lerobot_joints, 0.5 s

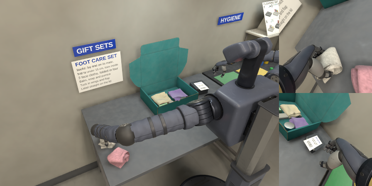R joints 123 76 -133 104 -90 41 -173, 534 -387 1003, 0 0 -100, 94 33 0, 40, tips 15 19 124, 21 74 125, 4 74 125, -12 75 122, -28 77 109. L joints 56 80 -89 67 139 -39 -74, 462 568 815, -3 1 -100, -86 51 3, 62, tips 15 -8 124, 21 -85 125, 4 -84 125, -13 -85 122, -28 -88 109. Torso joints 721. Base. Camera -423 731 1809, 74 -34 -58, -43 -90 -3
{"right_j1.pos": 123.1, "right_j2.pos": 76.3, "right_j3.pos": -132.8, "right_j4.pos": 103.8, "right_j5.pos": -89.6, "right_j6.pos": 41.3, "right_j7.pos": -173.0, "right_grip.pos": 42, "right_thumb_x.pos": 14.8, "right_thumb_y.pos": 19.2, "right_thumb_z.pos": 124.2, "right_index_x.pos": 20.8, "right_index_y.pos": 74.1, "right_index_z.pos": 125.5, "right_middle_x.pos": 3.9, "right_middle_y.pos": 74.4, "right_middle_z.pos": 125.0, "right_ring_x.pos": -12.1, "right_ring_y.pos": 74.9, "right_ring_z.pos": 121.7, "right_little_x.pos": -27.6, "right_little_y.pos": 77.2, "right_little_z.pos": 109.2, "left_j1.pos": 55.8, "left_j2.pos": 79.7, "left_j3.pos": -89.1, "left_j4.pos": 67.4, "left_j5.pos": 139.1, "left_j6.pos": -38.7, "left_j7.pos": -73.6, "left_grip.pos": 64, "left_thumb_x.pos": 15.4, "left_thumb_y.pos": -8.0, "left_thumb_z.pos": 124.2, "left_index_x.pos": 20.8, "left_index_y.pos": -85.2, "left_index_z.pos": 125.2, "left_middle_x.pos": 3.8, "left_middle_y.pos": -84.4, "left_middle_z.pos": 124.9, "left_ring_x.pos": -12.5, "left_ring_y.pos": -85.4, "left_ring_z.pos": 122.0, "left_little_x.pos": -27.6, "left_little_y.pos": -88.0, "left_little_z.pos": 109.2, "t1.pos": 720.7, "forward.pos": 0.0, "left.pos": 0.0, "turn_left.pos": 0.0}

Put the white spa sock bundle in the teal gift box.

{"right_j1.pos": 123.1, "right_j2.pos": 76.2, "right_j3.pos": -132.8, "right_j4.pos": 103.8, "right_j5.pos": -89.6, "right_j6.pos": 41.3, "right_j7.pos": -172.9, "right_grip.pos": 42, "right_thumb_x.pos": 14.9, "right_thumb_y.pos": 18.5, "right_thumb_z.pos": 124.4, "right_index_x.pos": 20.8, "right_index_y.pos": 74.0, "right_index_z.pos": 125.5, "right_middle_x.pos": 4.0, "right_middle_y.pos": 74.6, "right_middle_z.pos": 125.1, "right_ring_x.pos": -12.1, "right_ring_y.pos": 74.7, "right_ring_z.pos": 121.7, "right_little_x.pos": -28.0, "right_little_y.pos": 77.8, "right_little_z.pos": 109.2, "left_j1.pos": 55.6, "left_j2.pos": 79.4, "left_j3.pos": -89.1, "left_j4.pos": 67.0, "left_j5.pos": 139.2, "left_j6.pos": -38.6, "left_j7.pos": -73.7, "left_grip.pos": 37, "left_thumb_x.pos": 15.4, "left_thumb_y.pos": -26.0, "left_thumb_z.pos": 123.1, "left_index_x.pos": 21.2, "left_index_y.pos": -74.8, "left_index_z.pos": 125.2, "left_middle_x.pos": 3.8, "left_middle_y.pos": -78.3, "left_middle_z.pos": 124.8, "left_ring_x.pos": -12.5, "left_ring_y.pos": -76.9, "left_ring_z.pos": 122.0, "left_little_x.pos": -27.5, "left_little_y.pos": -78.8, "left_little_z.pos": 109.4, "t1.pos": 720.6, "forward.pos": 0.0, "left.pos": 0.0, "turn_left.pos": 0.0}
